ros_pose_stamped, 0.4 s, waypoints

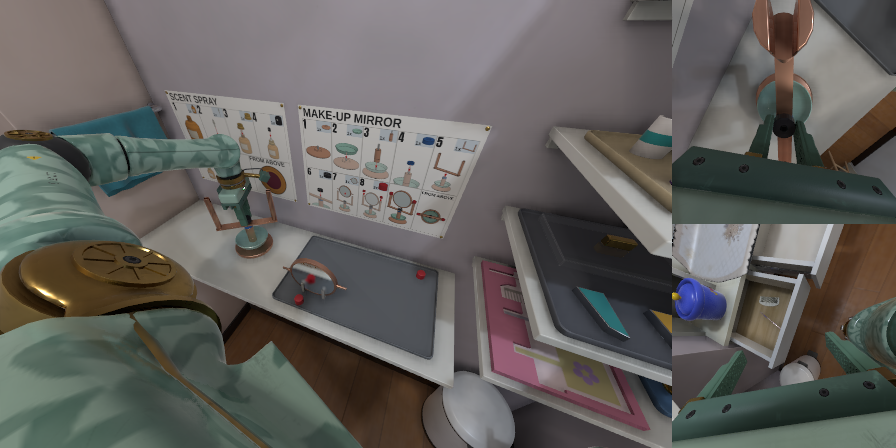R 261 -271 953, -4 -54 -84, -75 57 -33, 110. L 316 619 1020, 1 0 -100, -74 -67 0, 28. Base. Head 42 41. Camera 105 56 1456, 56 51 -65, 67 -74 0
right_pose: {position: {x: 0.2612, y: -0.2714, z: 0.9533}, orientation: {x: 0.391, y: -0.876, z: 0.248, w: 0.134}}
right_gripper: {position: 0.1100}
left_pose: {position: {x: 0.3159, y: 0.6193, z: 1.0197}, orientation: {x: -0.915, y: 0.404, z: -0.004, w: 0.001}}
left_gripper: {position: 0.0283}
base: {forward: 0.0000, left: 0.0000, turn_left: 0.000}
head: {pan: 0.732, tilt: 0.713}

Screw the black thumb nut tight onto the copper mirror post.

right_pose: {position: {x: 0.2615, y: -0.2711, z: 0.9534}, orientation: {x: 0.391, y: -0.876, z: 0.248, w: 0.134}}
left_pose: {position: {x: 0.3168, y: 0.6187, z: 1.0172}, orientation: {x: -0.650, y: 0.760, z: -0.004, w: 0.004}}
left_gripper: {position: 0.0241}
head: {pan: 0.732, tilt: 0.710}
